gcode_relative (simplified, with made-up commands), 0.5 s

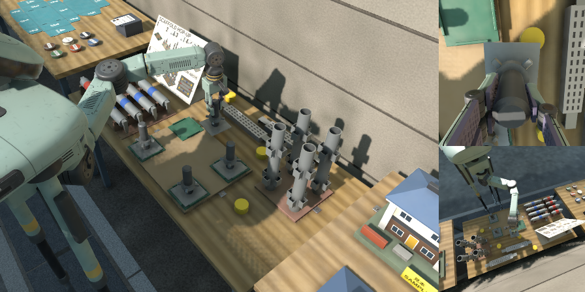R 851 -75 847, 4 1 -100, 91 -41 3, 32. Base. Camera -138 -726 1770, 61 39 -69, 54 -84 0

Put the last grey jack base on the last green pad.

G91 G1 X-31.1 Y97.9 Z-13.8 A0.5 B-1.7 C5.4 S0.0
